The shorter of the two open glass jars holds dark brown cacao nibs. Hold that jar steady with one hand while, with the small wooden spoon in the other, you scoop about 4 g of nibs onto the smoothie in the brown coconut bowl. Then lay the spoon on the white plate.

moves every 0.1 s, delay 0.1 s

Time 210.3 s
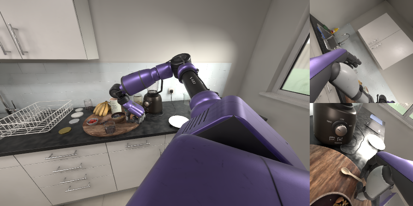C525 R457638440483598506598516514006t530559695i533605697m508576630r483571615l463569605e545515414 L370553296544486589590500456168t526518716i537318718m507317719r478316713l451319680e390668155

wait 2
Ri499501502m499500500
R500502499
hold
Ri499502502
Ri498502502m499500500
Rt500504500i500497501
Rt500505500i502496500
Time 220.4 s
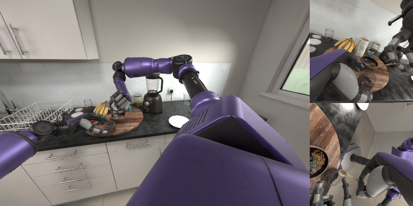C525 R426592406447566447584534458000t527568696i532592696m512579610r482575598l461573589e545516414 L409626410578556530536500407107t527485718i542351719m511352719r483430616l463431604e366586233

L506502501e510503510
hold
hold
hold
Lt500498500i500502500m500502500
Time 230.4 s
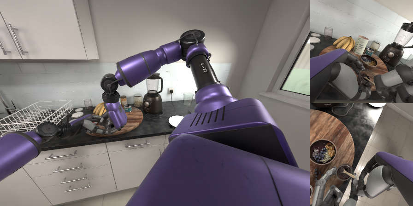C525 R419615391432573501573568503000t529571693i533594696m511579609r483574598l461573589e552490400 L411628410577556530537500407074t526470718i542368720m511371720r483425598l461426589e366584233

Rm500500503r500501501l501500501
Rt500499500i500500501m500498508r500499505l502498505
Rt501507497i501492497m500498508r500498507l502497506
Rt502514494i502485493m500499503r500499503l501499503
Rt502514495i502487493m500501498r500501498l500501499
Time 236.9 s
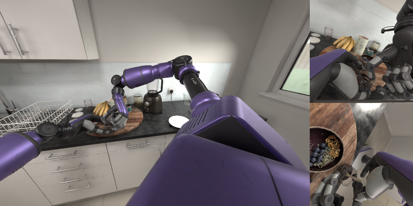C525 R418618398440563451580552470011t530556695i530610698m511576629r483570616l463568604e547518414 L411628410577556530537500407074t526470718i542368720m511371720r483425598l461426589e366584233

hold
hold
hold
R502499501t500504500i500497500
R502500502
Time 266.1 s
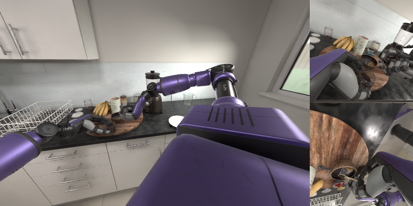C525 R429609432401515501511581442000t530571695i533593698m512579610r483575598l461574589e606531407 L411628410577556530537500407074t527470718i542368719m512371719r483425598l461426589e366584233

R504493503486508509500e501527505
R505493502486508509500e500523504
R505493501486508509500e500518503
R502492501487508508500e494505504
R494489500490506507500t505516493i502484491e484490507
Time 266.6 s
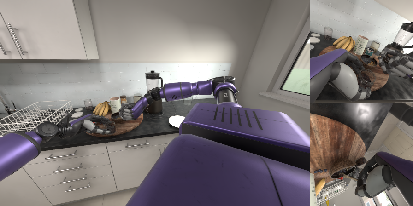C525 R428605436401502513491562422000t532571695i533593698m512579610r483575598l461574589e612547407 L411628410577556530536500407074t527470718i542368719m512371719r483425598l461426589e366584233

R499506479482505506500e500547505
R504470495480510514500e521600492
R514481511480516511500e523598486
R520486520487515506500t499515493e515555487
R516499504491508502500e505516495
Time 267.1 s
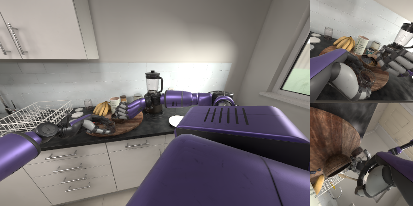C525 R423598438405494530470536412000t532571695i534593698m512579610r483575598l461574589e617573404 L410628410577556530537500407074t527470718i542368719m512371719r483425598l461426589e366584232

R506491496495504503500e496502502
R504485496e494492505
R505488495e493486507
R504493495500500501500e493487507
hold
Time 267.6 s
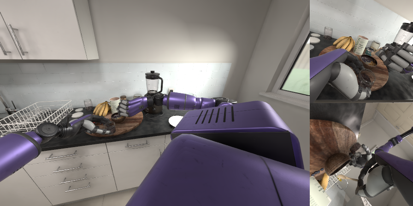C525 R426596442408496539462527412000t530572695i534593699m512579610r483575598l461574589e621580402 L411628410577556530536500407074t527470718i542368719m512371719r483425598l461426589e366585233

hold
hold
R507497496500500499500 Lt500488499i499507500m500505499
R510497496499501498500t502515493i501483490 Lt500496500i500502500m500502500
R516497496498502495500 Lt500501500i500499500m500499500
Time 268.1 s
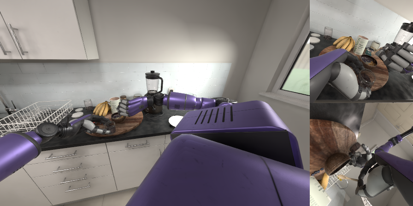C525 R428596442408496540461527412000t530572695i534593699m512579610r483575598l461574589e622581400 L411628410577556530536500407075t527471718i542368720m512371719r483425598l461426589e366584233

R520498496497503493500e501494500 Lt500502500i500498500m500498500
R525498498496504491500e503499498 Lt500503500i500497500m500496500
R530498499495505489500e505498497 Lt500504500i500496500m500496500
R535499499494506487500 Lt500510500i500489500m500487500r500503507l501504504
R539499500494507485500 Lt500507500i499491500r500502506l500502505
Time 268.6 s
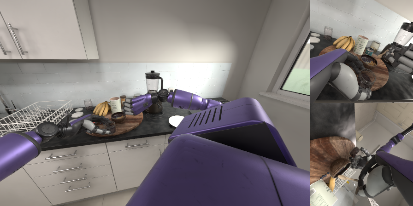C525 R441597443412513546459529413000t530572695i533593699m512579610r483575598l461574589e630586393 L411628410577556530536500407085t527476718i542364720m512366720r483425598l461427589e366585233

R541500501493507484500 L498495497t500503500r500503512l501503509
R542501502493508484500 L494493496m499498500l501501505
R541503502493508483500 L489490494r500499506
R541503502493508483500 L485486492r500500504l501500503
R541504502493508483500 L477478489
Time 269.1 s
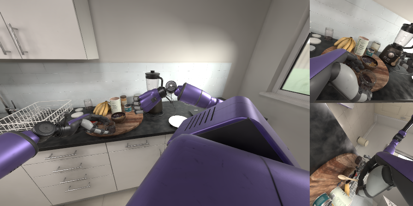C525 R464600444426542553457531415000t530572695i533593699m512579610r483575598l461574589e636587388 L407625409577556530536500407099t527481718i542356720m511355720r483428612l462430598e364583231

R542505503493508482500 L470470487r500501503l501500503e496490497
R541506503493508482500 L467465480r500501502l500500503e490484491
R541506503493509482500t504515493 L467465472500499500500e484487483
R541508503493509481500 L470468464l501501502e479489472
R541508503493508481500 L474472460500499500500e478491468
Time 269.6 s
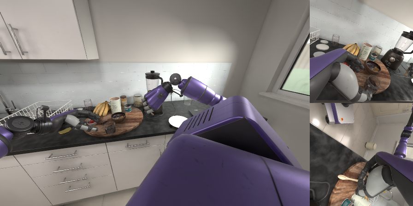C525 R488606447449566555455534417000t530572695i533593699m512579610r483575598l461574589e636585388 L391610398576556532539500408099t527481718i542356720m511355720r483430616l462431603e352573218

R541509503493508481500 L478477461500499500500e481496469
R541510504493509482500 L483481465499499500500e487503476
R540511504493509482500 L488486473e494507488
R541512504493508481500 L493491483e499507496
R541514505493508481500 L498497493e504511507
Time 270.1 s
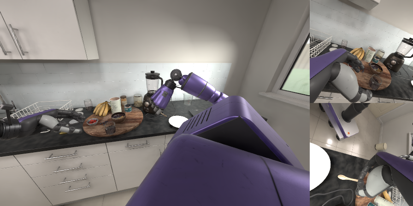C525 R509612449476582551454537419000t530572695i533593699m512579610r483575598l461574589e635581390 L381601382574556536543501410099t527481718i542356720m511355720r483430616l463432604e342567201

R540514505494508481500 L500499499
R540515504494508481500
R540516504494508482500
R537517504494507484500 L501499499500500500500
R532519504495506485500
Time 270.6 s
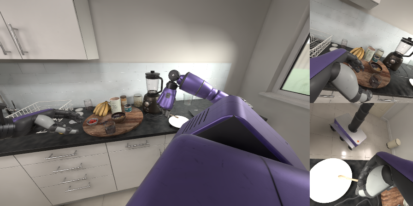C525 R533621451508591542455541420000t530572695i533593699m512579610r483575598l461574589e633577393 L381600380576556534541500409099t527481718i542356720m511355720r483430616l463432604e342567201

R523523502497505488500
R514525500499503492500 L501498499
R508524499
R504520499500500499500
R501514499
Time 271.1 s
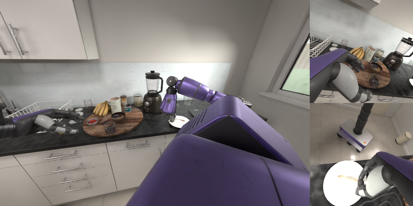C525 R545635452527590535457544421000t530572695i533593699m512579610r483575598l461574589e633576393 L381600380576556534541500409099t527481718i541356720m511355720r483430616l463432604e342567200

R500507499
R500502499
Rt505515493
hold
hold
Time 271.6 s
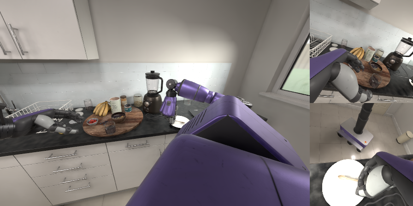C525 R545638452527590535457544421000t530572695i533593699m512579610r483575598l461574589e633576393 L381600380576556534541500409099t527481718i542356720m511355720r483430616l463432604e342567201

hold
hold
R500499499
hold
hold
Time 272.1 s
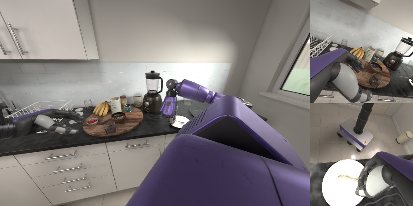C525 R545638452526590535457543421000t530572695i533593699m512579610r483575598l461574589e633577393 L381600380576556534541500409099t527481718i541356720m511355720r483430616l463432604e342567201

hold
Rt504509496i501489494
Rt501502499i500498499
Rt500499500i500501500l500500501
Rt499497500i500503500l500500501
